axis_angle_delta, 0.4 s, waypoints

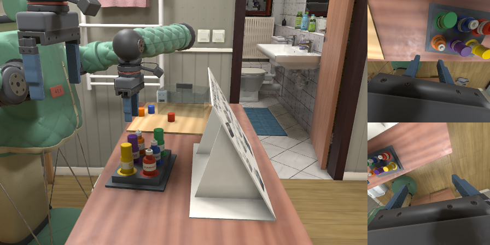R 557 -684 318, 0 0 -100, 0 -100 0, 110. L 549 -295 134, 0 0 -100, -5 -100 0, 44. Camera 882 -1205 453, -18 93 -34, 98 19 1

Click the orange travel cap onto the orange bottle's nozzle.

right position: 0.0 0.0 0.0; rotation: -0.72 0.29 0.63 0.1
left position: -3.6 14.5 -1.9; rotation: 0.56 0.83 0.04 0.5
